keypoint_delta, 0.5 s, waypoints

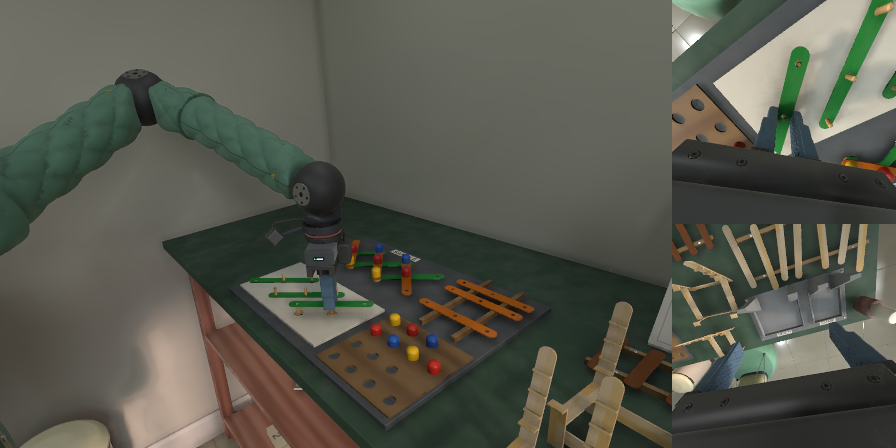R 345 168 148, 0 100 0, 55 0 -84, 110. L -43 378 655, 0 100 0, 14 0 99, 17. Base. Camera 422, -3 34 94, 100 9 0

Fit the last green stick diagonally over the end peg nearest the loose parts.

R500500500 L500513500499501484503501518 B500500500
